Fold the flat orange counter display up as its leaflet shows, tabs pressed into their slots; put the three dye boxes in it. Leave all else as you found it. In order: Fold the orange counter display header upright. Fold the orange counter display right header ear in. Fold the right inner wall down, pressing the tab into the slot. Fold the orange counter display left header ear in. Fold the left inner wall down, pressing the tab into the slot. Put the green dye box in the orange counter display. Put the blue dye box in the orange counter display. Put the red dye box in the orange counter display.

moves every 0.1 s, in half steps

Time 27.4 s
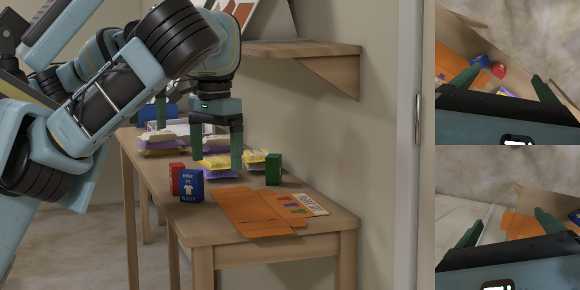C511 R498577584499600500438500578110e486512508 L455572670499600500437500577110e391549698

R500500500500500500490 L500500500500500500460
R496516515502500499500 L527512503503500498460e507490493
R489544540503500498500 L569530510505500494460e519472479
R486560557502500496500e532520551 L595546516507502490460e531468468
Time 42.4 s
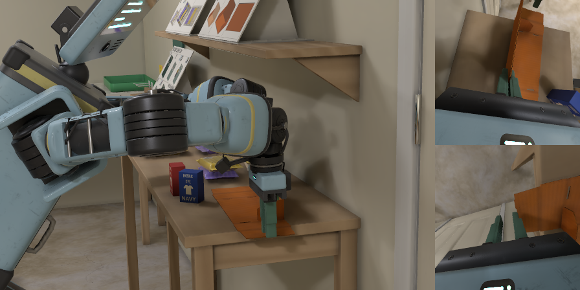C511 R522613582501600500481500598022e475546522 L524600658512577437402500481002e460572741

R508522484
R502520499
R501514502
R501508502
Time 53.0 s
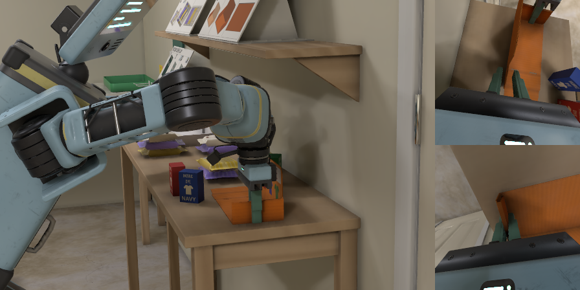C511 R517616613501600500481500598006e488539544 L522600672511577438401503486023e455574749

L514504544523548471500
L517508534528558467500
L515512528528558467500e514476482
L511512519528558467500
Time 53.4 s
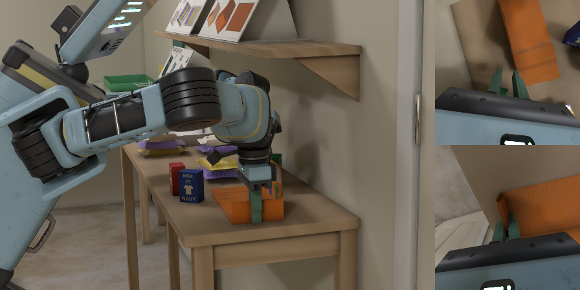C511 R517616613500600500481500598006e488539544 L525602679507587450409526531023e457570746

L507510513529558465500
L504512502528556460500
L503514498527552459500
L504518495528552457500
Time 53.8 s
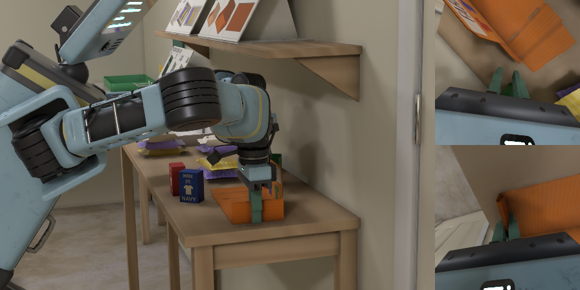C511 R517616613500600500481500598006e488539544 L526604680517592465440538571023e458568745

L504522492528552457500e494498509
L501536487528552460500e494504509
L492544486524548465500e493514510
R500508500 L473530493515526477500e485512520
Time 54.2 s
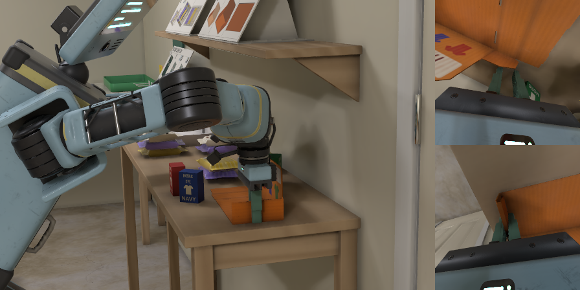C511 R517616613500600500481500598006e488539544 L525612677531591474481533593023e456570747

L457510499505506487500e478504531
L453500492501498492500
L456502480503496493500
L463502465501496492500
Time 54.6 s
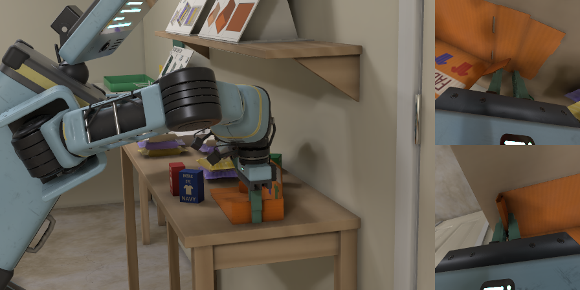C511 R517616613500600500481500598006e488539544 L516612675538589476483532593023e453570752

L471502457501496492500
L485500452501496492500
L500500448501496492500
L514502451501498492500
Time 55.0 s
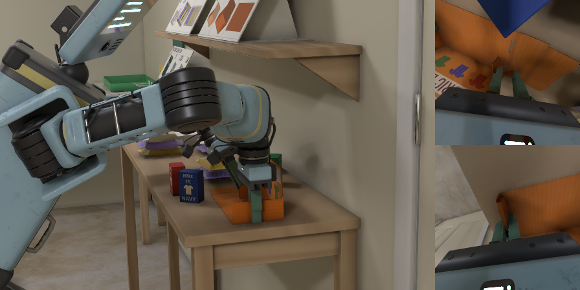C511 R517616613500600500481500598006e488539544 L512612663545586478483533593022e456571747

L524502458501498492500e523494464
L529500469
L534498478
L531500488
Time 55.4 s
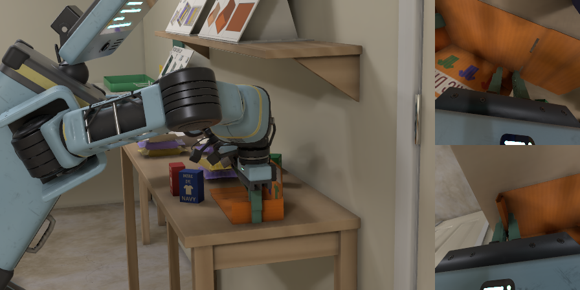C511 R517616613500600500481500598006e488539544 L519612657548585479483532593022e461570739

L525500494
L518500497
L498500494501500502500
L454498484507502513500
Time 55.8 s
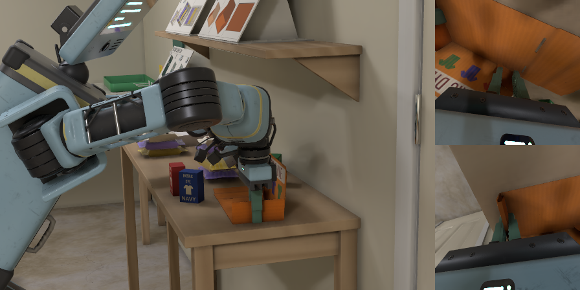C511 R518616613500600500481500598006e488539544 L519612656546586480482531593023e462570737

L419496477511506522500
L421496493513506525500e504478495
L438498520513506528500
L460500554513504528500
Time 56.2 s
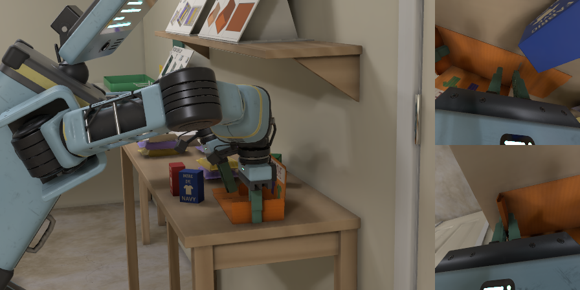C511 R518616613500600500481500598006e488539544 L504611657528595486482519596023e463566736

L474502577513504528500
L486502587513504525500
L491504587512502521500e476490542
L496508587511500519500e476490539
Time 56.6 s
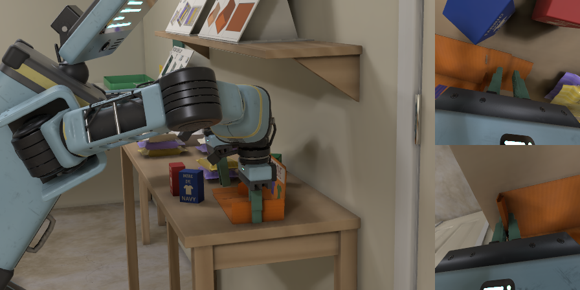C511 R518616613500600500481500598006e488539544 L501612676512599495482507598023e458565745

L500510586510500517500
L503512586510500517500
L506514577508500514500
L504518544506502508500
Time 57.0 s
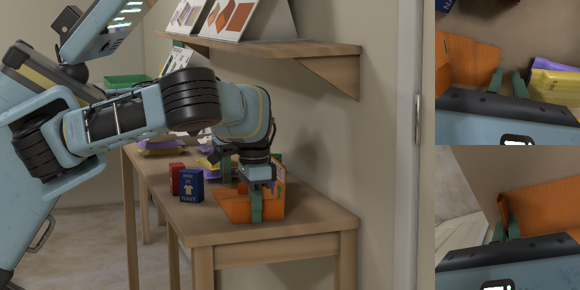C511 R518616613500600500481500598006e488539544 L502615693500600501481499598023e453565752

L502522513
L502520499
L502514499
L502510499
hold
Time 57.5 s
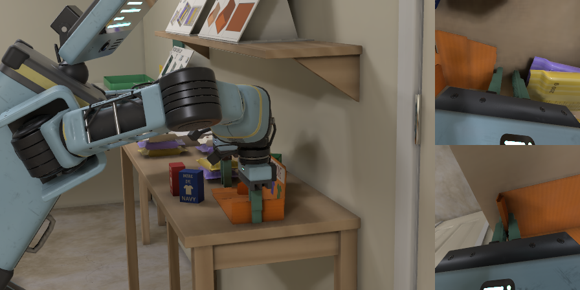C511 R518616613500600500481500598006e488539544 L502617694500600502482498598022e453567752

hold
L503506493
L505504487
L506502481
L504500482
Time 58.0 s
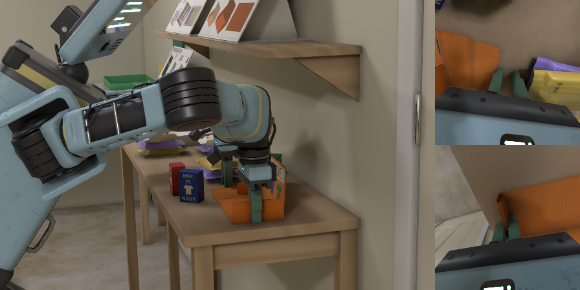C511 R517616613500600500481500598006e488539544 L502617692499600502482498598022e454567750

L503492488497500500500
L502482486493502497500
L503472483482502496500e489492515
L503470480471500494500
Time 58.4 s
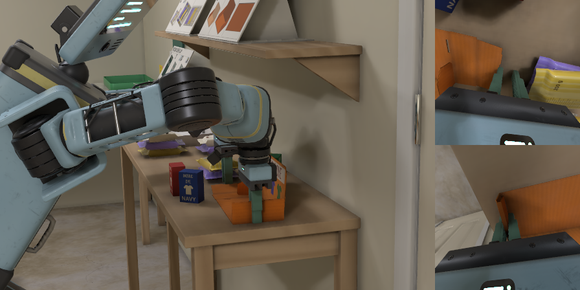C511 R518616612500600500481500598006e488539544 L502614690500600497483503598021e454566751

L505474479465500493500
L504484475464502494500
L505496467467502495500
L506508461472500495500
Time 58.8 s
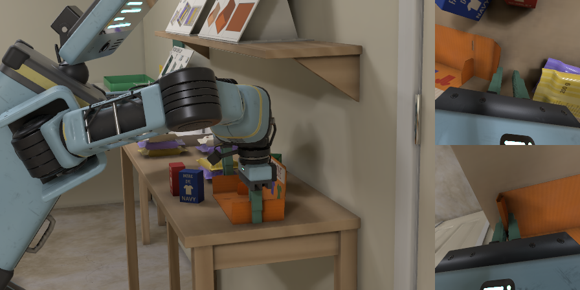C511 R518616612500600500481500598006e488539544 L503610685505596472483528595022e450570756

L507520468489500498500
L506524481506500501500
L503508483506500501500
L503486483497500500500
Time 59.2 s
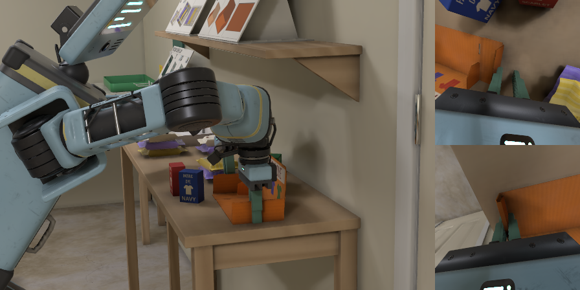C511 R518616612500600500481500598006e488539544 L504613680505595470483530594022e451572754

L504474475489500498500
L507470468486500498500
L507476465483500497500e505496494
L507484465483500497500
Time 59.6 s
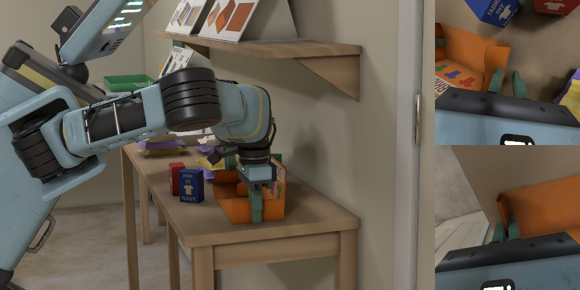C511 R518616612500600500481500598006e488539544 L505608675506592463484538591022e452571752

L506494471482500496500
L505504477482500496500
L503516488480502497500
L503524493482502498500
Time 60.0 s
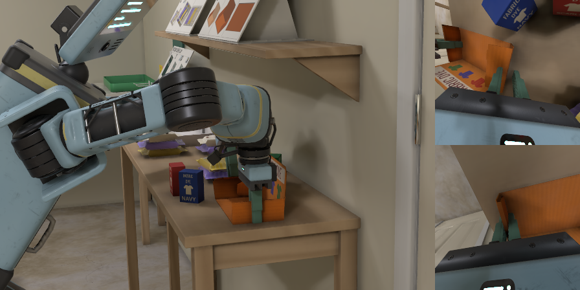C511 R518616612500600500481500598006e488539544 L506607669509585449485552584023e451576753

L501526494486500498500
L503534493492498499500
L503538490
L503542490502500503500
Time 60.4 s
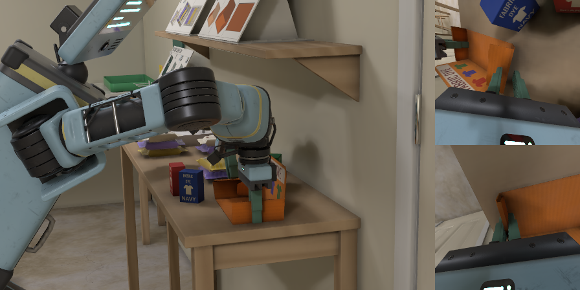C511 R518616612500600500481500598006e488539544 L506608669511580441487560579024e448580756

hold
L501534492
hold
hold
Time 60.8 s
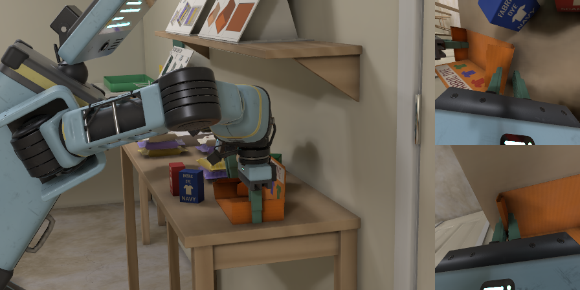C511 R517616612500600500481500598006e488539544 L506609668511579440487561578024e448581755

hold
hold
L501512494502500503500
L501496494501500502500
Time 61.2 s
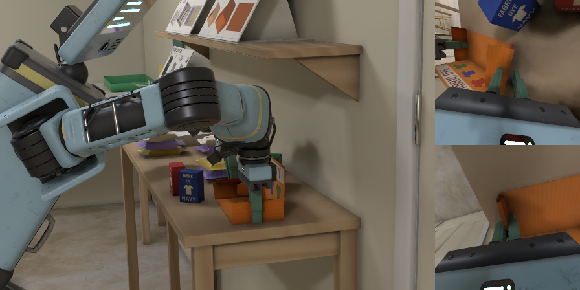C511 R517616612500600500481500598006e488539544 L506609668511579440486561578023e448581755

L503486483511500502500
L505484472523500505500
L507490468532500507500
L506500471536500506500
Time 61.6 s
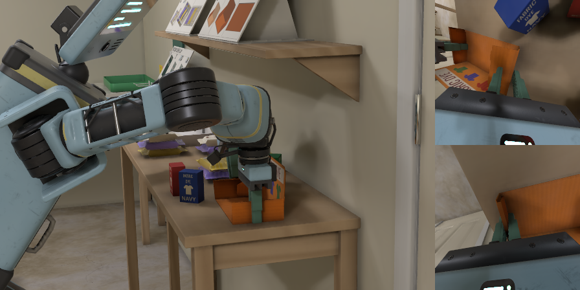C511 R517616612500600500481500598006e488539544 L507606663508587451485549586023e455574748

L504510482536498506500
L501514492536498506500e529458452
L502518496536500506500
L500520497536500506500
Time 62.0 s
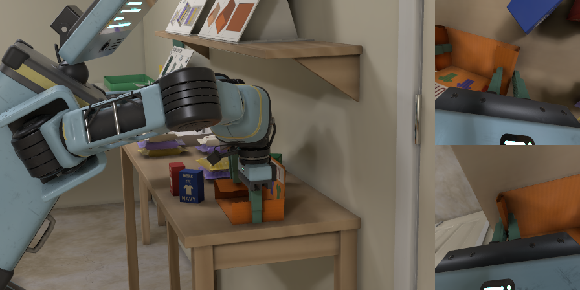C511 R517616612500600500481500598006e488539544 L508608660504597477483524596023e463565736

L502524499535500507500
L501524502532500507497
L501520502521500502500
L500518500510500500500
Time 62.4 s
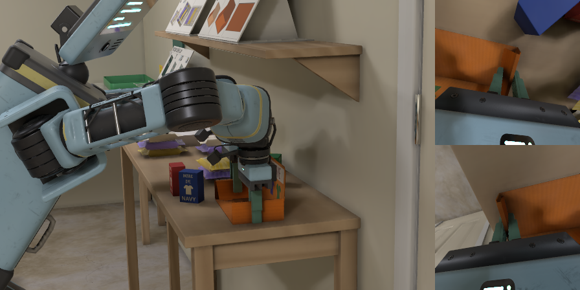C511 R517616612500600500481500598006e488539544 L508612660500600499483501598020e467562726

L500512500
hold
L503502500
L501502502500500500503
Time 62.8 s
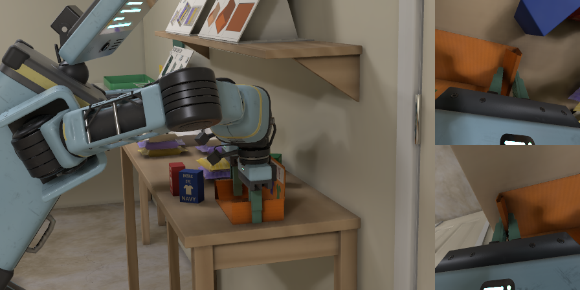C511 R517616612500600500481500598006e488539544 L508614660500600500482500598020e467563725

hold
hold
hold
L501500504500500500483
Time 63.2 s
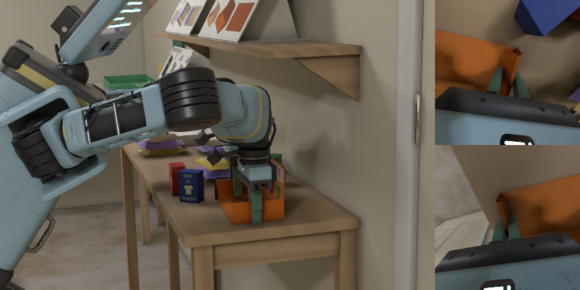C511 R517616612500600500481500598006e488539544 L508614660500600500482500598023e467563725

L500500510
hold
hold
hold
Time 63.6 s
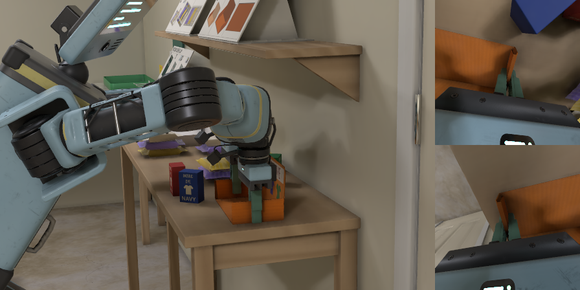C511 R517616613500600500481500598006e488539544 L508613662500600500482500598007e466563727

hold
L502512499
L502520499
L502528499
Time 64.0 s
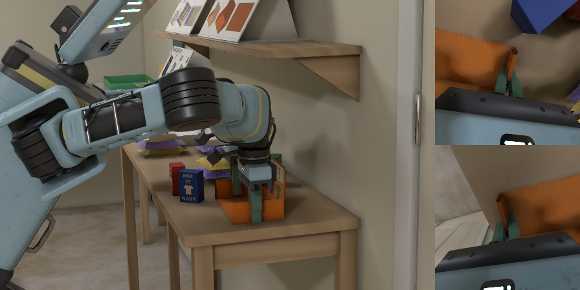C511 R517616613500600500481500598006e488539544 L508614662501600500482500598007e466563727

L502532499
L500530497
L500528497
L499522498500502503500
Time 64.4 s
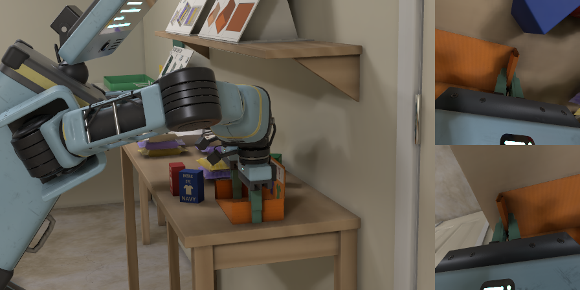C511 R517616613500600500481500598006e488539544 L508617662501600500482500598007e466564727

hold
L499514498
L499508498
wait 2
R499500498500500500540 L499498498498500501540
R499488498500502500540 L498486497500498500540e500484500
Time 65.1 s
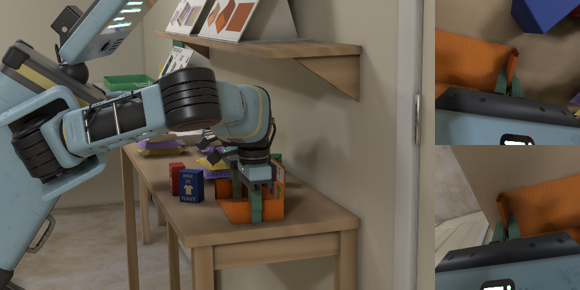C511 R517616613500600500481500598008e488539544 L508616662500600500482500598009e466565727

R499460498500500500540 L499456498501500502540
R499436498500500500537 L499432498500502500540
R496434491503500493500 L500436503498504494536
R490442480506502488500 L504454512499508488500
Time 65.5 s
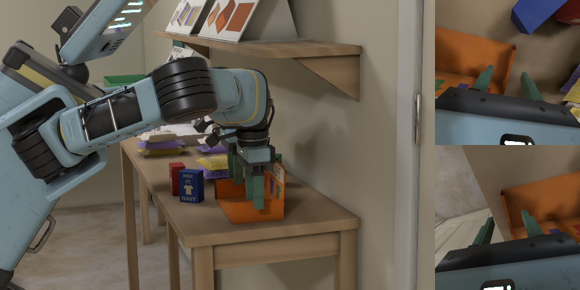C511 R517606612501600501482500598059e485534542 L507606661501600500482500598059e466558727

R480456455512504482500 L516474533500514480500
R471468432515504477500 L529486551500518473500
R466472426517502473500 L535494566499520471500
R467468430517502473500e414552394 L537494572499520471500e464500570
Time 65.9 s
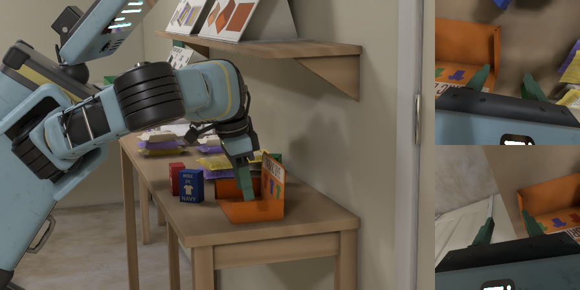C511 R512597601516598510483493598060e470536521 L512601670518598498494503600074e462557738

R468468432517504473500 L537492569499520471500
R470470431516504471500 L534486562501522470500
R470472431515504472500 L529484558499520471500
R473474438514504478500 L528480556499520471500
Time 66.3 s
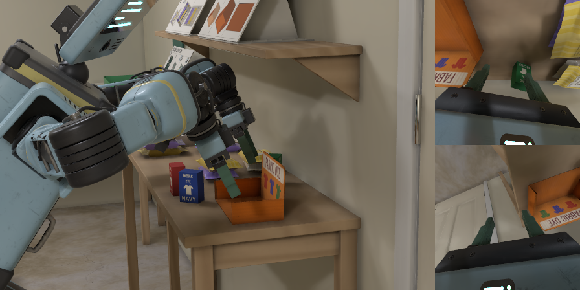C511 R505590586537590522483483597060e449554502 L520599684538592493511503599074e453558752

R482484461509502486500 L530480555499520471500
R494492485 L526482550499518474500
L516488533500510483500
R502500499 L508494514500504493500
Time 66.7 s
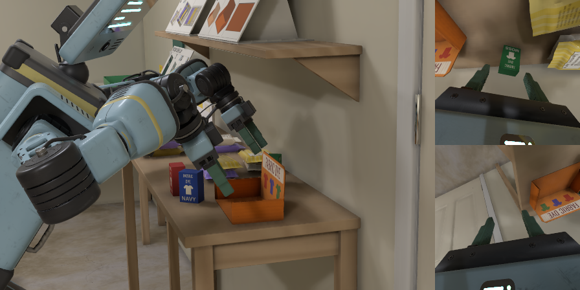C511 R502587579546585527482479596060e441562499 L525594696555582486525500597074e445560761

R500502497500500500500
hold
hold
hold
hold
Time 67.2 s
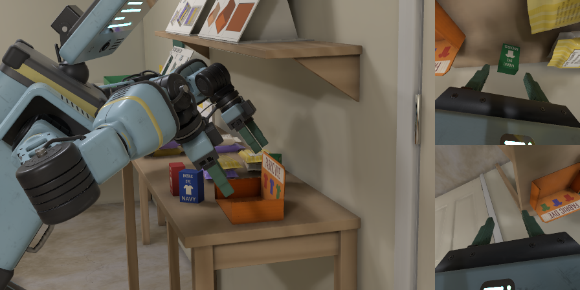C511 R502587579546585527482479596060e441562499 L526594696555582485525500597074e445561761

L515520497e509500491
L529538496
L535548494
L533548494
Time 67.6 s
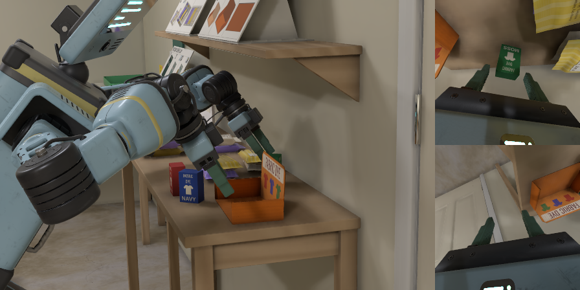C511 R502587578546585527482479596060e441562499 L531601696555582485525500597074e447563759

L525534494
L514522495
L506510498
hold
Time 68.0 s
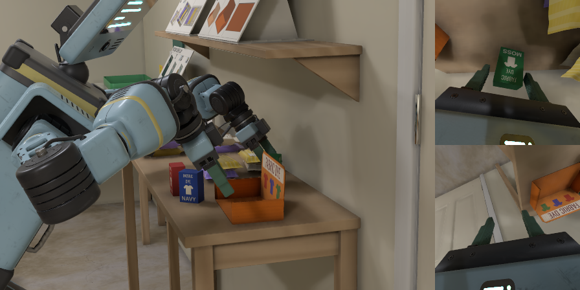C511 R502587578546585527482479596060e441562499 L534606694555582485526500597074e449566757

hold
L500500500
L500500500500498500471
hold
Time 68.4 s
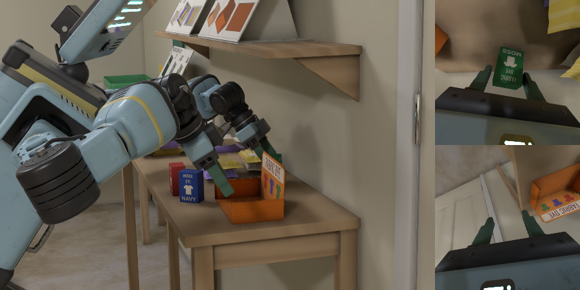C511 R502587578546585527482479596060e441562499 L535606695555582486525500597066e449566757

hold
hold
hold
Le500512500
L500500500500500500495e502532496
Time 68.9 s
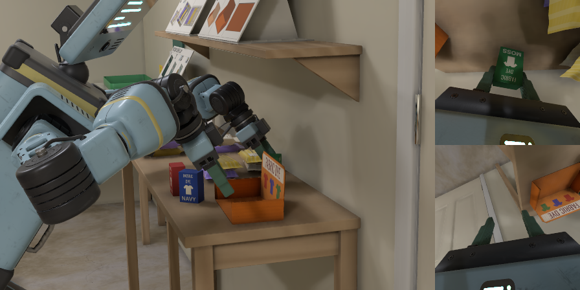C511 R502587578546585527482479596060e441562499 L535606695555582486525500597050e449567757

Le503542493
Le503540490
Le501536492
L499474498
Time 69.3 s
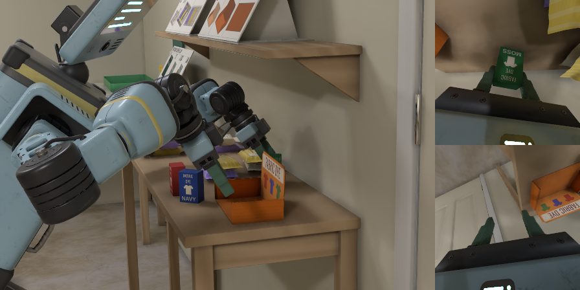C511 R502587578546585527482479596060e441562499 L535606694555582486525500597050e450575755

L498438497500498500500
L483430480500494500500
L460450455500488500500
L445468434500484500500
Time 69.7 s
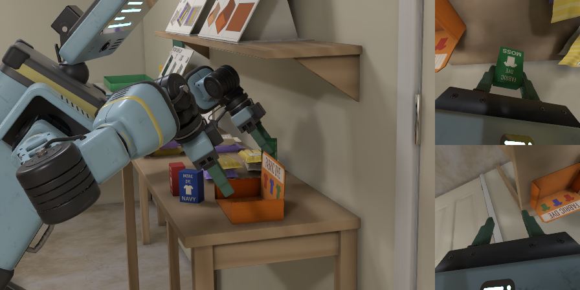C511 R502587579546585527482479596060e441562499 L530594690556582488520500598050e452570753

L438478424500484500500
L438488417501486502500
L443494413501486502500
L452496406500484500500
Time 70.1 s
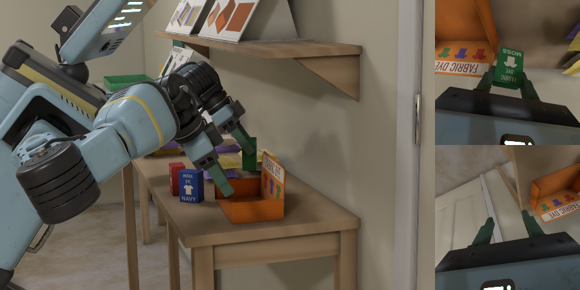C511 R502587579546585527482479596060e441562499 L519591674557582495510500600050e459568743

L464498402500484500500
L479500399500484500500e540484402
L494502399500484500500e534482397
L514500403500484500500e526484395
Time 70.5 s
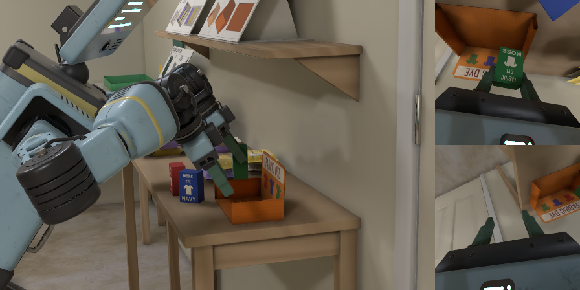C511 R502587578546585527482479596060e441562499 L512590650557582503495500600050e468565722

L535502411498484501500e517488397
L549502418497486500500e511488396
L554504422499486498500e504488399
L541502444500490500500
